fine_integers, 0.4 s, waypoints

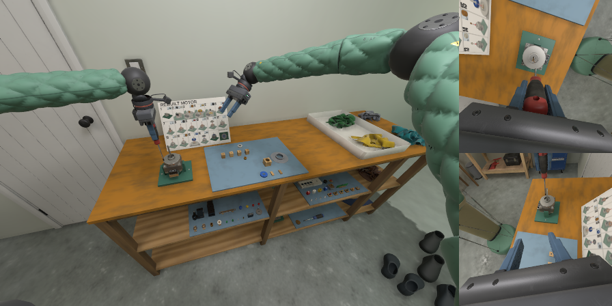R 820 75 1161, -46 55 -70, 77 64 0, 50. L 678 366 1114, 0 0 -100, -94 -35 0, 33. Camera 151 11 1461, 77 6 -63, 7 -100 0
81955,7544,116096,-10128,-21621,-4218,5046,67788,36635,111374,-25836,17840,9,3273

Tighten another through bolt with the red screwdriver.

81826,7480,116181,-10160,-21617,-4249,5046,69033,37091,111438,-31053,4496,16,1840
